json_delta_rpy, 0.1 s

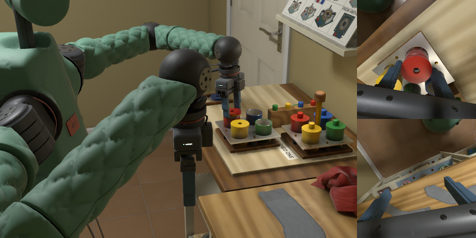R 447 -424 1124, 0 0 -100, 0 100 0, 110. L 612 287 944, 7 -6 -100, 62 78 -1, 59. Base. Camera 436 -1180 1603, 0 91 -42, 100 -1 -4

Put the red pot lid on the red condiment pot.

{"left": {"position": {"x": -0.9, "y": 0.4, "z": -0.4}, "grip": 0.46}}
